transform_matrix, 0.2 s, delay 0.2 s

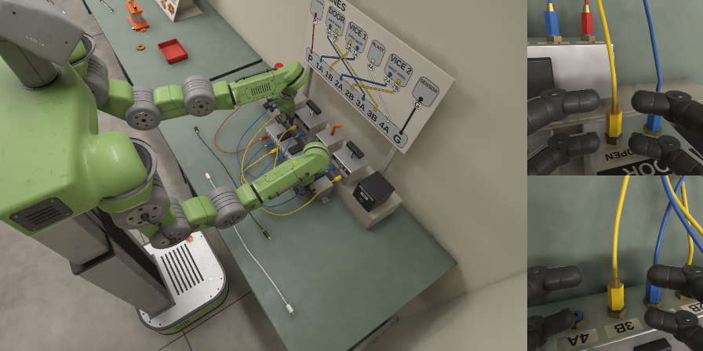R 573 -146 59, 2 30 -95, 0 95 30, 44, tips 19 -30 131, 18 30 131, -18 30 131, -18 -40 131. L 655 103 149, 2 30 -95, 0 95 30, 21, tips 19 18 130, 18 -18 130, -18 -19 131, -18 18 131. Base. Camera 135 -595 1049, 30 45 -84, 85 -53 2
right matrix: -1.000 0.003 0.025 0.573 0.010 0.953 0.303 -0.146 -0.023 0.303 -0.953 0.059; gripper: 0.044; thumb: 0.019 -0.030 0.131; index: 0.018 0.030 0.131; middle: -0.018 0.030 0.131; ring: -0.018 -0.040 0.131
left matrix: -1.000 -0.001 0.021 0.655 0.006 0.953 0.304 0.103 -0.020 0.304 -0.953 0.149; gripper: 0.021; thumb: 0.019 0.018 0.130; index: 0.018 -0.018 0.130; middle: -0.018 -0.019 0.131; ring: -0.018 0.018 0.131
base: 0.000 0.000 0.000

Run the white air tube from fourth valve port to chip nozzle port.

right matrix: -0.990 0.139 0.027 0.518 0.142 0.970 0.198 -0.153 0.001 0.200 -0.980 0.111; index: 0.018 0.031 0.131; ring: -0.018 -0.030 0.131
left matrix: -0.992 -0.129 -0.003 0.583 -0.127 0.971 0.205 0.121 -0.023 0.203 -0.979 0.168
